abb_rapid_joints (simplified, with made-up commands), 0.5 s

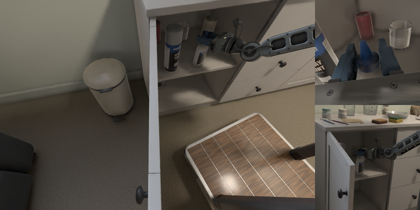R joints -84 -34 32 82 -116 -35 -34, 714 54 146, 92 35 -15, 36 -93 0, 37. Torso joints 309. Camera 241 504 554, 47 -22 -85, -43 -90 -1
MoveAbsJ [-84.5,-34.1,31.7,81.5,-115.7,-35.2,-33.6], v10, fine, tool0;
g_MoveTo 37.5;
Set_torso [308.8];

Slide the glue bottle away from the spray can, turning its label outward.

MoveAbsJ [-63.4,-28.4,22.1,85.4,-103.7,-41.0,-51.3], v200, fine, tool0;
g_MoveTo 33.7;
